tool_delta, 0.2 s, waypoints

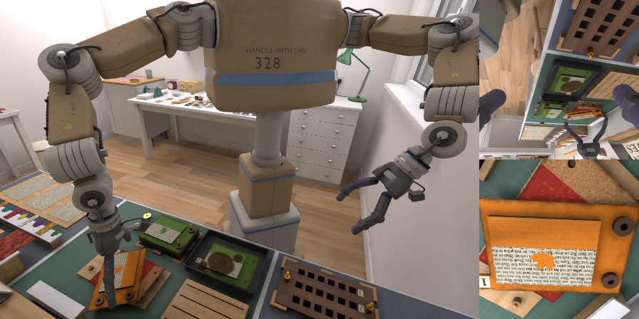R -286 507 364, 0 100 -1, 23 -1 -97, 126, tips 0 -90 136, 0 89 137. L 267 365 418, -57 82 5, -9 0 -100, 95, tips 0 56 146, 0 -55 147. Base. Camera 560, 1 48 88, 100 -1 0

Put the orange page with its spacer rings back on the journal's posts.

R499500506t500500500i500500500 L500500500500500500501t500500500i500500500 B500500500
